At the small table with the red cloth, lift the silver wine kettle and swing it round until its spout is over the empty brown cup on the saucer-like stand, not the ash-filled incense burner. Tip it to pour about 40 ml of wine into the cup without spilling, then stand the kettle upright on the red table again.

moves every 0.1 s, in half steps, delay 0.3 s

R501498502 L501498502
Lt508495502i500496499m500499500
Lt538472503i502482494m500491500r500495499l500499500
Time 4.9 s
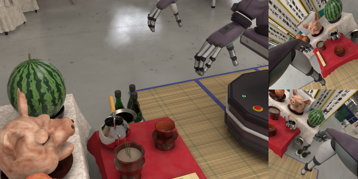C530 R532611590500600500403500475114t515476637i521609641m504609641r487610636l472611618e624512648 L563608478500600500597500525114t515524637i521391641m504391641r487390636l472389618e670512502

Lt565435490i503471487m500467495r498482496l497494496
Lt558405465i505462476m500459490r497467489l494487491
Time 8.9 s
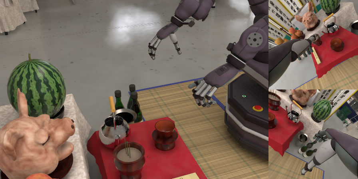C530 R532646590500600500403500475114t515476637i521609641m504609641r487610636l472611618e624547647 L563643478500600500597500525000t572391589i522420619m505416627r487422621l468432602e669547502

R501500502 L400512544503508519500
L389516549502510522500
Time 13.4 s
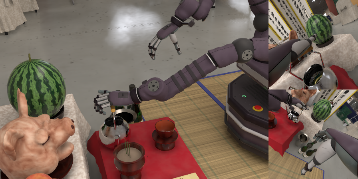C530 R532646590500600500403500475114t515476637i521609641m504609641r487610636l472611618e624547648 L463678518450586514587550503000t572391589i522420619m505416627r487422621l468432602e600618528

Li500514490m500516489r501515489l502512491
Li500512488m500513487r501512487l501509489
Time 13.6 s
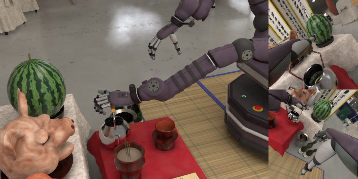C530 R532646590500600500403500475114t515476637i521609641m504609641r487610636l472611618e624547648 L463678518450586514587550503000t572391589i522425617m505422624r487428618l469436600e600618528

Li500511488m500512486r501511487l501508489
Li500509487m500510486r500509486l501507489
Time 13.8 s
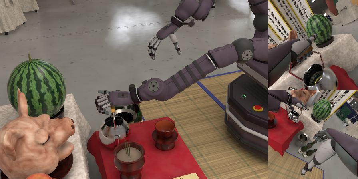C530 R532646590500600500403500475114t515476637i521609641m504609641r487610636l472611618e624547648 L463678518450586514587550503000t572391589i522438607m505437614r488442608l471447592e600618528

Li500507487m500508486r500507486l501505489
Li500506487m500507485r500507486l500504488
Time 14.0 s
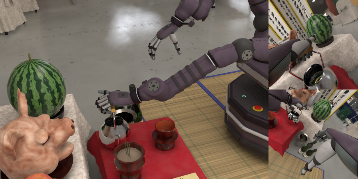C530 R532646590500600500403500475114t515476637i521609641m504609641r487610636l472611618e624547648 L463678518450586514587550503000t572391589i522445599m505444605r489448600l471452585e600618528

Li500506486m500507485r500507485l500504488
Li500506486m500507485r500506485l500503490
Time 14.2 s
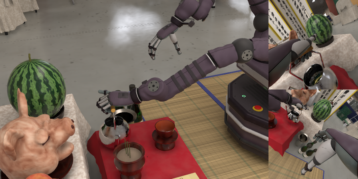C530 R532646590500600500403500475114t515476637i521609641m504609641r487610636l472611618e624547648 L463678518450586514587550503000t572391589i522450591m505450596r488453590l472456578e600618528

Li500500501m500500501r500500501l500500501
Lt498499500i501500500m500500499r500499500l500500501
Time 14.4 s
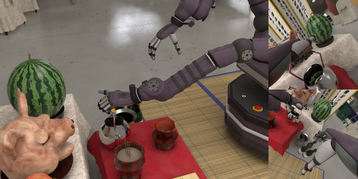C530 R532646590500600500403500475114t515476637i521609641m504609641r487610636l472611618e624547648 L463679519450586514587550503000t572391589i522455579m505456583r489459577l472459568e600618528

Lt496498499i500500499m500500499r500500499l500499500
Li500500498m500500498r500500498l500500499
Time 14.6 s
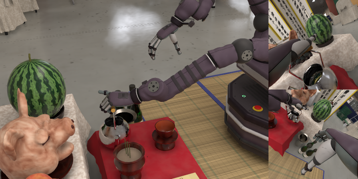C530 R532646590500600500403500475114t515476637i521609641m504609641r487610636l472611618e624547648 L463679518450586514587550503000t572391589i522457576m505458580r489461575l472460566e600618528

L503494501t496498499i500500497m500500497r500500498l500500499
L506484501t495498499r500500498
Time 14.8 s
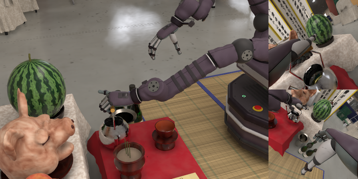C530 R532646590500600500403500475114t515476637i521609641m504609641r487610636l472611618e624547648 L463679518450586514587550503000t570390589i522456577m505457580r489459575l472459568e600618528

L508470505500498500500t495498499i500500496m500500496r500500497l500500498
L513452509500494500500t495498499i500500496m500500496r500500497
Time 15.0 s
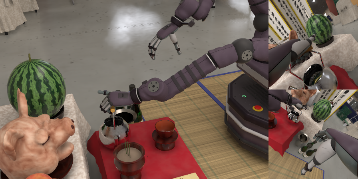C530 R532646590500600500403500475114t515476637i521609641m504609641r487610636l472611618e624547648 L463678518450586514587550503000t566389588i522457575m505457578r489459574l472460567e600618528

L517436513500492500500m500500496r500500497
L523420514498490501500t497499500i500500497m500500496r500500497l500500498
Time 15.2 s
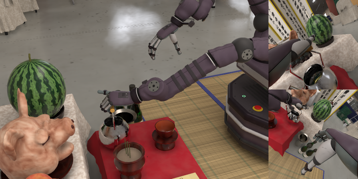C530 R532646590500600500403500475114t515476637i521609641m504609641r487610636l472611618e624547648 L464676519450586514587550504000t563387587i522457573m505457576r489460572l472460566e600616529

L529414517497488499500i500500497m500500496r500500497
L541418524500484500500i500500497m500500496r500500497
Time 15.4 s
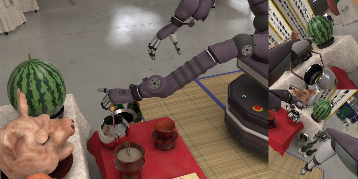C530 R532646590500600500403500475114t515476637i521609641m504609641r487610636l472611618e624547648 L465673520449585513586550506000t561386587i522457572m505457574r489459570l472460566e601610532

L554424530502482499500i500500497m500500496r500500497l500500498
L572440535504480500500i500500497m500499497r500500497e541420611
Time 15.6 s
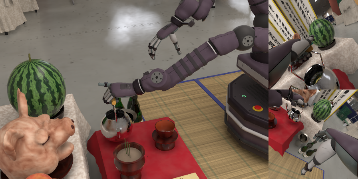C530 R532646590500600500403500475114t515476637i521609641m504609641r487610636l472611618e624547648 L467666521449585512586551508000t560386587i522457570m505457572r489459568l472460565e602603536

L583452538507478500500i500499497m500499497r500499497e549430620
L591462540508476502500i500499497m500499497r500499497e554444624
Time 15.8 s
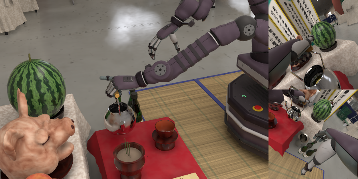C530 R532646590500600500403500475114t515476637i521609641m504609641r487610636l472611618e624547648 L470660523448585510585551513000t559386587i522457568m505458569r489460566l472460565e605595543

L592464541509476504500i500499497m500499497l500500498
L595468542509474504500i501499497m500499497r499499497
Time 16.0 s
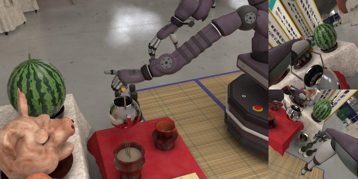C530 R532646591500600500403500475114t515476637i521609641m504609641r487610636l472611618e624547648 L477656526447584509584551519000t559386587i522457567m505457567r489459564l472460564e608588553

L591470540511474503500m500499497
L575472526515476505500i500499497m500499497r500499497
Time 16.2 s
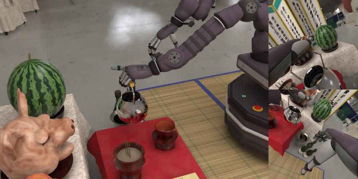C530 R532646591500600500403500475114t515476637i521609641m504609641r487610636l472611618e624547648 L484653530445583508582551526000t559386587i522456565m505458566r489459563l472461563e613584563

L553476509520478509500m500499497r500499497l500500499
L527484490522480512500i500499497m500499497
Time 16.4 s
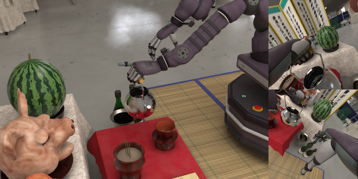C530 R532646591500600500403500475114t515476637i521609641m504609641r487610636l472611618e624547648 L494650534443582506578552536000t559386587i523457564m505458564r488459562l472461562e619581573

L505488478524482516500i500499497m500499497r500499497l500500499
L494492468525484517500m500499497l500500499
